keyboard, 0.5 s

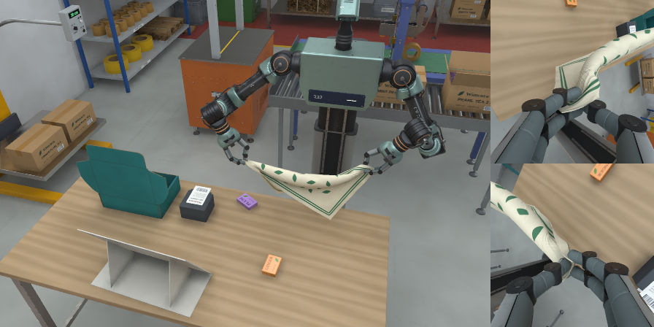R -50 993 1280, 44 89 -12, -85 37 -36, 0, tips 0 -10 145, 12 2 146, -12 4 146. L 430 994 1198, -58 81 11, -65 -54 54, 0, tips 0 15 144, 12 3 146, -12 7 144. Base. Camera 1297, -2 62 78, 100 4 0

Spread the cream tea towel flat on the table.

R> a18 f42 w18 i2 q4 j2 L> a12 f41 w47 i5 q2
